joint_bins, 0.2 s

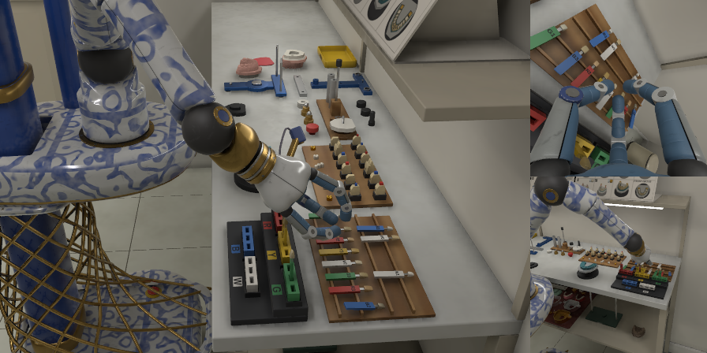R joints 85 39 28 103 58 31 -49, 457 -420 84, 75 -1 -66, 28 -90 33, 15, tips 0 -15 147, 13 8 147, -14 7 146. Torso joints 454. Base. Camera 285 -1126 596, 8 85 -52, 100 -8 0

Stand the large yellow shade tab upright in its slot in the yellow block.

68 129 80 105 80 130 203 27 128 128 128 128 128 128 128 128 128 128 128 128 128
